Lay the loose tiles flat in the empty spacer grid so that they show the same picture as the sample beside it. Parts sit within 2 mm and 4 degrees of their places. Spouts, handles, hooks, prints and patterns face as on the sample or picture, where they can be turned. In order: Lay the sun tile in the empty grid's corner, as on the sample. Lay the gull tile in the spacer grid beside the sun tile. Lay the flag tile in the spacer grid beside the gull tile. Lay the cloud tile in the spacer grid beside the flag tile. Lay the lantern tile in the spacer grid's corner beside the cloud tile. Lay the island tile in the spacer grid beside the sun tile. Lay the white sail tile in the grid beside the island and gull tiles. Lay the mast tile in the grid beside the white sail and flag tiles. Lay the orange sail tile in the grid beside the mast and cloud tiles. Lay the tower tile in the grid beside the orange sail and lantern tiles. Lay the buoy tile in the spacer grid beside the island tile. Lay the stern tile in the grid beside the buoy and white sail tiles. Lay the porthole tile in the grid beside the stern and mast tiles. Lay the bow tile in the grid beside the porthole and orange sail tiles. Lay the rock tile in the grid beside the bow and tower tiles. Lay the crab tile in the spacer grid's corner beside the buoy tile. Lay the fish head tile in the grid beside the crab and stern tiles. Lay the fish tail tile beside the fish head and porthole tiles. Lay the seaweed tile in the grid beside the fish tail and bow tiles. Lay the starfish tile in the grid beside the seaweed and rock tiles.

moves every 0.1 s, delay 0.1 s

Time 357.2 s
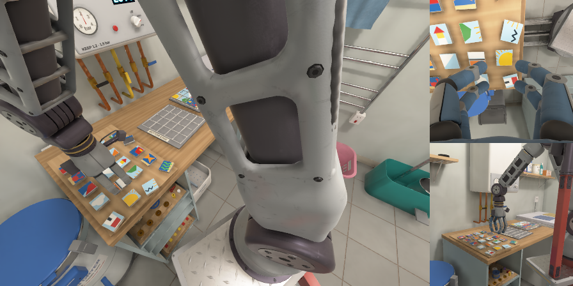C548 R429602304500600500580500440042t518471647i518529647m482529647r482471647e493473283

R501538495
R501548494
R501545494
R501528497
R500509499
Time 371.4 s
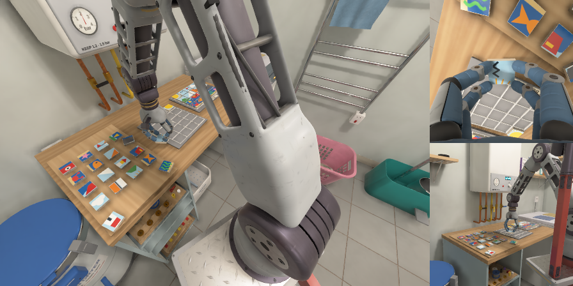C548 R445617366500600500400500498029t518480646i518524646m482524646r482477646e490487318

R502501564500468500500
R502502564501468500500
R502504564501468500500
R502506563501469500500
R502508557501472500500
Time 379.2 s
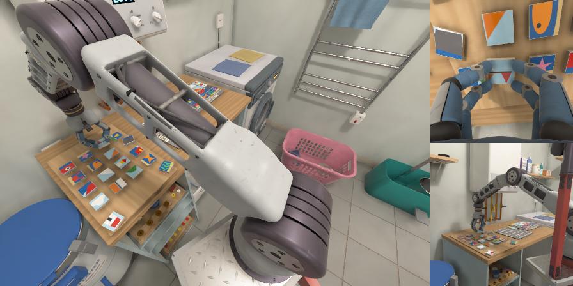C548 R383619360500600500425500434028t518479647i518523647m482523647r482476647e455515317

R556491505500541500500
R561494509500547500500
R561497514500550500500
R558499517500550500500
R555500523500550500500
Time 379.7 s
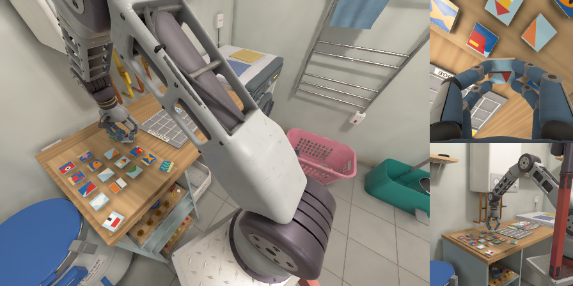C548 R411617365500600500400500506028t518479647i518523647m482523647r482476647e470500318

R552500528500550500500
R548500532500549500500
R545500536500549500500
R541501542500550500500
R538502546500550499500
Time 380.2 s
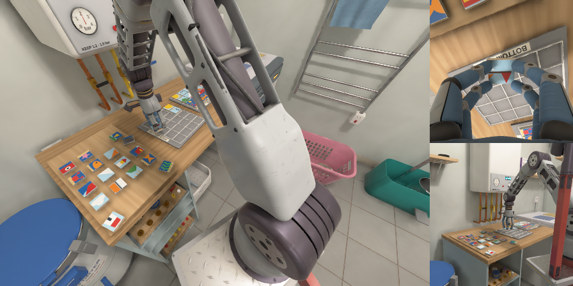C548 R440617385499600500454500589028t518479647i518523647m482523647r482476647e486495328

R535504551500550499500
R532505554501549500500
R527508553501544500500
R521509548500538500500
R513509535500527500500
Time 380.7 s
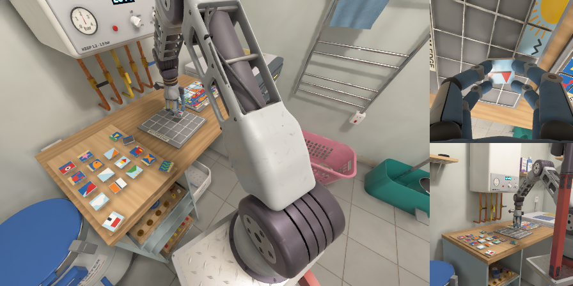C548 R455620411500600500531500595028t518479647i518523647m482523647r482476647e492503341

R507507522501516500500
R503504510501508500500
hold
hold
hold
R499505498
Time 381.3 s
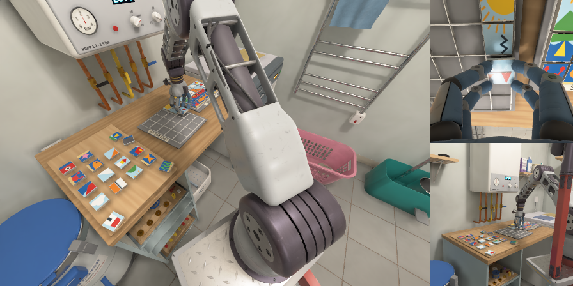C548 R458622419500600500551500586028t518479647i518523647m482523647r482476647e494510348

R499510497
R500511498
R500508499
R500504500
hold
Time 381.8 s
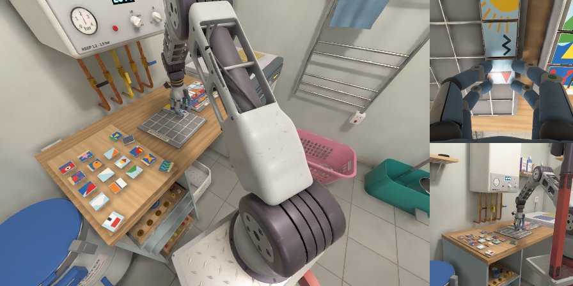C548 R457627418500600500551500586028t518479647i518523647m482524647r482476647e493512349

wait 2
Rt500512496m500482494
Rt500508497i500487496m500486496r500514496
Rt500501499i500495498m500495498r500505498
Rt500496500i500501500m500501500r500499500
Rt500495500i500502500m500502500r500498500
Ri500503500m500503500
Rt500498500i500502500m500502500r500498500
R500496500t500496500i500504500m500504500r500495500
